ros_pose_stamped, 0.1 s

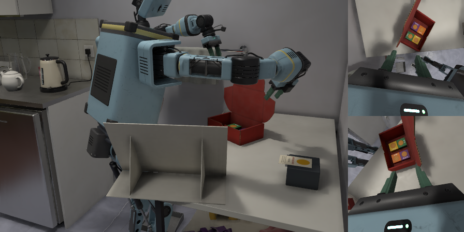R 491 -408 240, 1 60 -80, 100 -6 -3, 51. L 480 -25 362, 10 -39 -91, -95 -31 3, 50. Base. Camera -614 -1395 641, 49 81 -32, 85 -52 -3
right_pose: {position: {x: 0.4914, y: -0.4075, z: 0.2400}, orientation: {x: -0.695, y: -0.645, z: -0.222, w: 0.229}}
right_gripper: {position: 0.0507}
left_pose: {position: {x: 0.4797, y: -0.0245, z: 0.3617}, orientation: {x: 0.793, y: -0.572, z: 0.160, w: 0.132}}
left_gripper: {position: 0.0504}
base: {forward: 0.0000, left: 0.0000, turn_left: 0.000}

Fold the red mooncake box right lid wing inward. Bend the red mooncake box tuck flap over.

right_pose: {position: {x: 0.5110, y: -0.4113, z: 0.2292}, orientation: {x: -0.675, y: -0.662, z: -0.222, w: 0.237}}
left_pose: {position: {x: 0.4987, y: -0.0734, z: 0.3514}, orientation: {x: 0.754, y: -0.622, z: 0.160, w: 0.139}}
base: {forward: -0.0001, left: -0.0002, turn_left: 0.000}
